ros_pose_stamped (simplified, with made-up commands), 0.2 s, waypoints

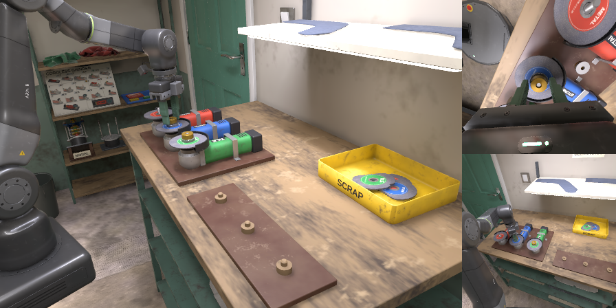R 547 19 121, 0 0 -100, 95 32 0, 41. Base. Camera -54 -884 474, 62 67 -42, 71 -70 -7
pose: {position: {x: 0.5468, y: 0.0192, z: 0.1209}, orientation: {x: 0.585, y: 0.811, z: -0.001, w: 0.001}}
gripper: {position: 0.0413}
base: {forward: 0.0000, left: 0.0000, turn_left: 0.000}

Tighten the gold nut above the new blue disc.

pose: {position: {x: 0.5468, y: 0.0194, z: 0.1212}, orientation: {x: 0.359, y: 0.933, z: -0.001, w: 0.001}}
base: {forward: 0.0000, left: -0.0001, turn_left: 0.000}
